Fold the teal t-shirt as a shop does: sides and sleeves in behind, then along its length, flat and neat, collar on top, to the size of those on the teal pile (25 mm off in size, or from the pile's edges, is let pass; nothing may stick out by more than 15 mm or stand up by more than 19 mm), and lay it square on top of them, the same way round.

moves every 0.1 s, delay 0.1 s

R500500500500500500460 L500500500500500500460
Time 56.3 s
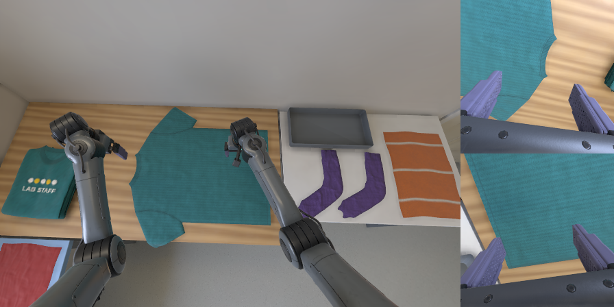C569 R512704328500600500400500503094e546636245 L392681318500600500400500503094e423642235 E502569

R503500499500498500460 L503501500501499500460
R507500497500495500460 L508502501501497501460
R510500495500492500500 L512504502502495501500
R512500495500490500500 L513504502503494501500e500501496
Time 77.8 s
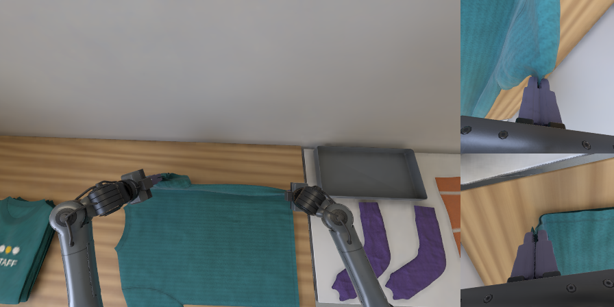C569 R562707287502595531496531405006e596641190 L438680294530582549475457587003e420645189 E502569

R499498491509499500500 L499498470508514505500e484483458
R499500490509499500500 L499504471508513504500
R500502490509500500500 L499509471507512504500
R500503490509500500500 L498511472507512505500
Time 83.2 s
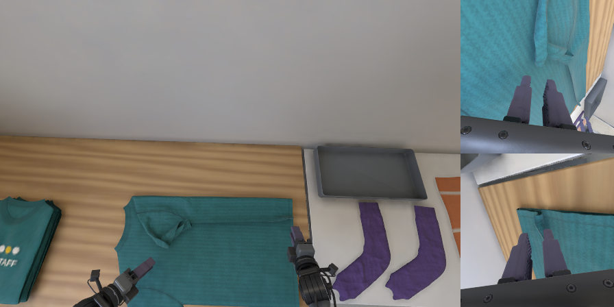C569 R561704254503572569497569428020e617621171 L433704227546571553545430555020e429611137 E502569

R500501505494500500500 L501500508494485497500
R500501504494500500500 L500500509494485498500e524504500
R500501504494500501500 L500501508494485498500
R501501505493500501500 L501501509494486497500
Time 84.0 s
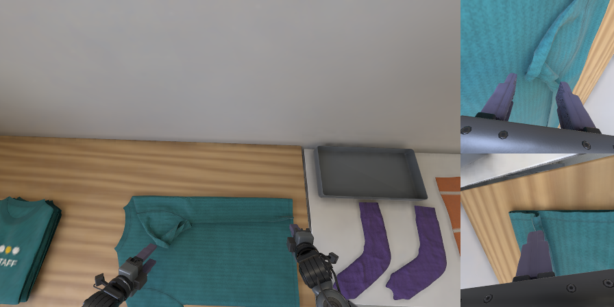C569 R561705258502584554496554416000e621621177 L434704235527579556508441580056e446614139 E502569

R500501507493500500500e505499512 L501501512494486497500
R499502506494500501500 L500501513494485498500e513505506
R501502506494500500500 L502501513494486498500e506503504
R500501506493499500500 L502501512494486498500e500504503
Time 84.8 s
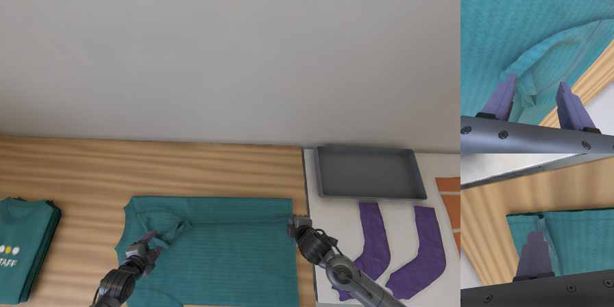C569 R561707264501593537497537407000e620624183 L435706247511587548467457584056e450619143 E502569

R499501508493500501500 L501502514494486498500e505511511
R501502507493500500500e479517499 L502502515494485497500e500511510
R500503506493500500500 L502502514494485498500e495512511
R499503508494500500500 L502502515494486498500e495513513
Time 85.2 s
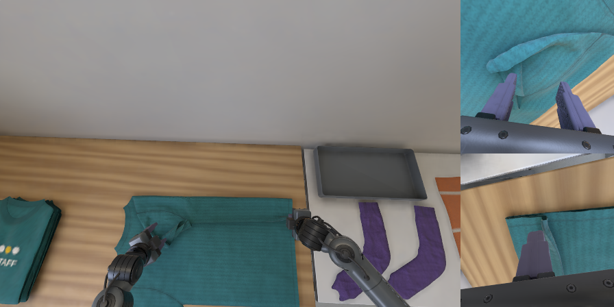C569 R561707266501596529496529404000e613629182 L436707252505591542449466579056e451623147 E502569

R500504508494500500500 L502502515494486497500e500515516
R500503507493499500500 L502503515494485497500e497515517
R500504507493500500500 L503503515494485498500e491515517
R499505507493500500500 L502503514493486498500e492515519
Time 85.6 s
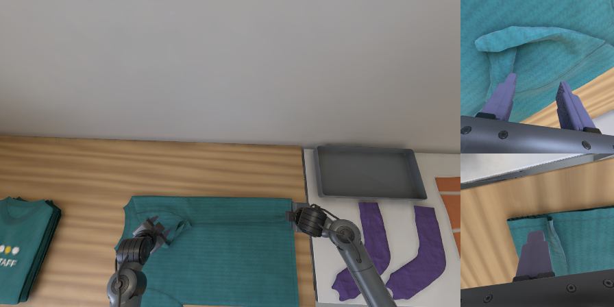C569 R561709270501598519496519402000e598638183 L437708259500594534431475568056e449629153 E502569

R500505506493500500500 L503504513493486497500
R500505505494500500500 L503504512494486497500
R501505504494500500500 L502504509494486498500
R500505502493500500500 L501504507494486498500
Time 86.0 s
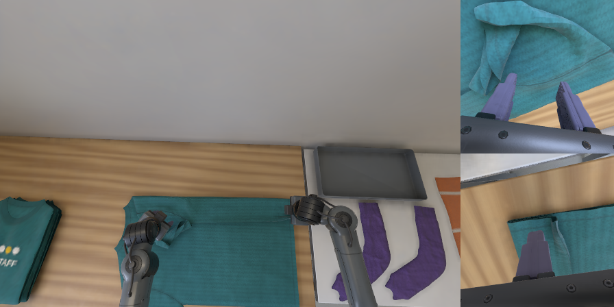C569 R562711273500600509496509400000e578646190 L438710265497597523416485552056e446637164 E502569

R499505502493500500500 L500504507494486498500
R499505501494500500500 L501505506494485498500
R500506501e486501506 L502506505494485497500
R500506501499500500500e503500500 L502507503494486497500
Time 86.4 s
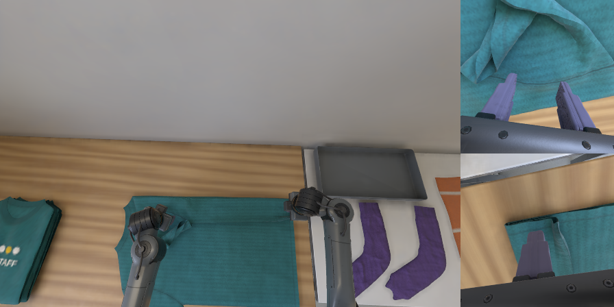C569 R561714273500600500496500400000e567648195 L439712267497599514406492532056e443641172 E502569

R501506501e510499499 L502509502493486497500
R501506502e512499499 L501509502493486498500
R500506501e511499499 L501509502494485498500
R500505500e511498500 L501509501495487498500
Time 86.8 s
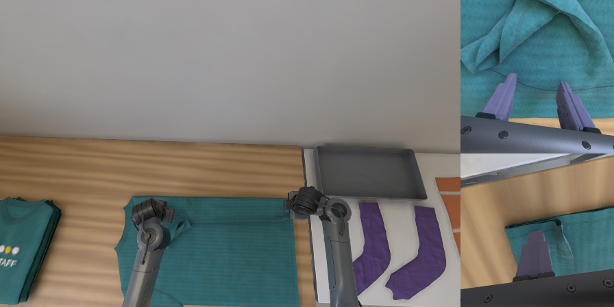C569 R561716274500600500496500400000e571648195 L439716268499600503401498511056e442644180 E502569

R500505500 L501509500496492498500
R501504500 L501507501
R500502500 L500504501
hold
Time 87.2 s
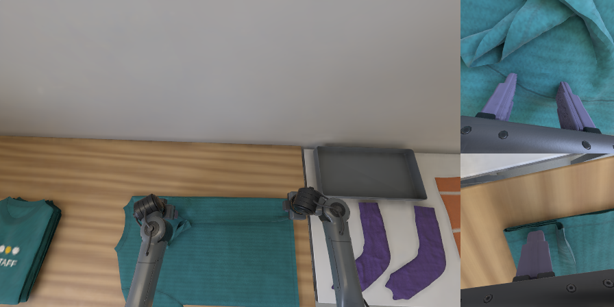C569 R561718274500600500496500400000e574648195 L440719268500600500400500504056e445645183 E502569

hold
R500500500
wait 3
R500500496 L501499496500500500532e495498491
R499501493 L503499491e495496487
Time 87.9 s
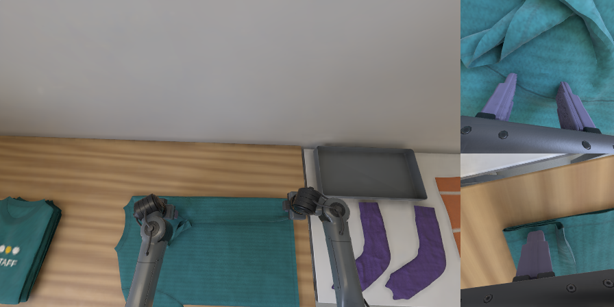C569 R561718274500600500496500400000e575648194 L440719268500600500400500504056e444645181 E502569

R499501490 L503499485e499495487
R500500490 L505499486
R500500489 L504500485
R499501487 L502501482
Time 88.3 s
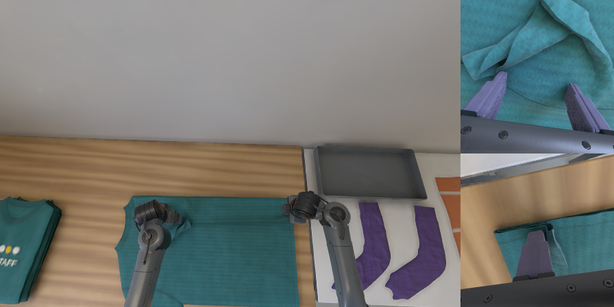C569 R561718269500600500496500400000e576647190 L441718263500600500400500504088e444643175 E502569

R499501486 L502501480
R500501485 L502501479
R500501485 L501501478
R499501484 L500501477
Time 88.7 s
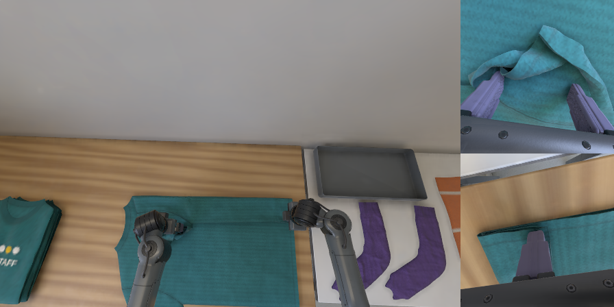C569 R561719263500600500496500400000e580645185 L442719254500600500400500504088e446639167 E502569

R500501484 L500501477
R499502483 L500501476
R500501483 L500501476
R499499483 L499500475e507485480
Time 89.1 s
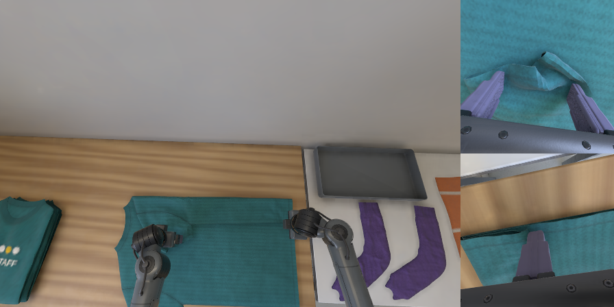C569 R561719256500600500496500400000e584642178 L442719243500600500400500504088e450633159 E502569

R499497485 L498500475e503484479
R499495487 L498500476e501484480
R500493490 L500499481e500487484
R500491491 L500496486e500489487
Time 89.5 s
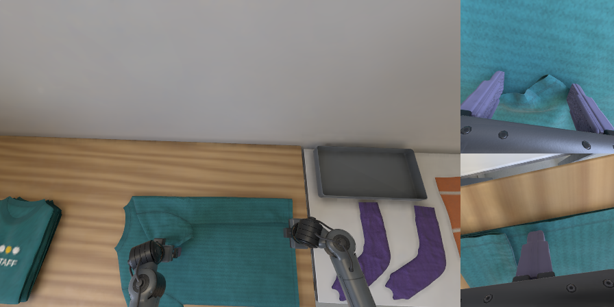C569 R560717250500600500496500400000e585640173 L441719233500600500400500504088e450627151 E502569

R499489493 L499492489
R499488494 L498487490
R500488497 L499484493
R500488498 L499482495
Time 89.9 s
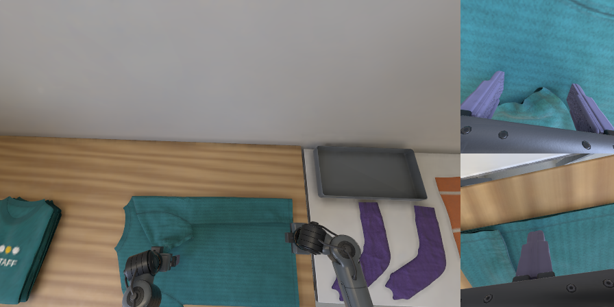C569 R560712247500600501496501400000e576641169 L441715228500600500400500504088e450622146 E502569

R500488498e458502494 L499483497
R500490498e459500495 L500485498
R500494499e477500499 L500491499
Re494500501
